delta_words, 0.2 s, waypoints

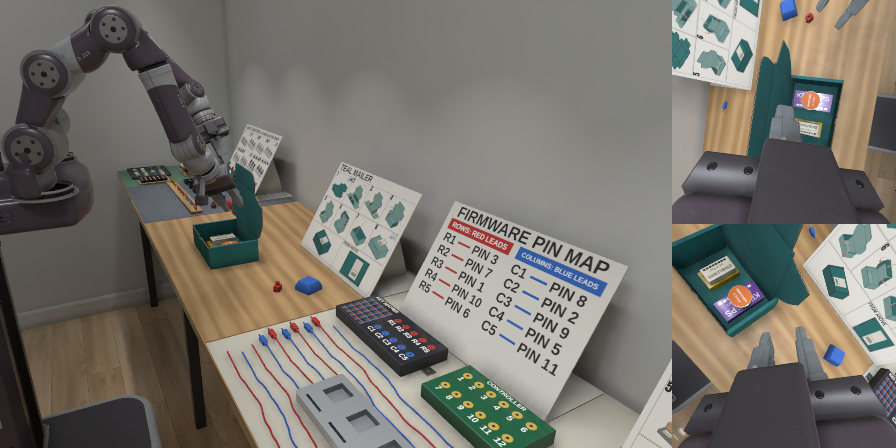R -272 380 1221, 29 78 56, 94 -33 -4, 30. L -322 305 1398, 47 84 -28, -85 33 -42, 0. Base. Camera 1396, 0 34 94, 100 -1 0

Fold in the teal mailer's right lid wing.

R right 27 up 5 away 12 tipnear 4 ccw 19 tipleft 1 open 2 L right 25 up 6 near 20 tipnear 2 tipleft 3 open 1 B500500500
